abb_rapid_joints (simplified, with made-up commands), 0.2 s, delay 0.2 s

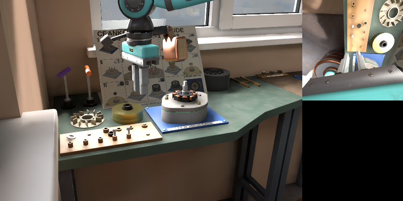R joints 1 9 94 0 77 138, 742 -11 154, -1 0 -100, 66 -75 0, 22. Base. Camera 611 690 396, 14 -92 -36, -99 -14 -1
MoveAbsJ [0.9,8.8,94.2,-0.1,77.2,138.1], v10, fine, tool0;
g_MoveTo 22.2;
Set_base [0.0,0.0,0.0];

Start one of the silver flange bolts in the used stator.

MoveAbsJ [-0.8,13.3,96.0,0.2,70.4,125.5], v200, fine, tool0;
Set_base [-0.1,0.0,0.0];
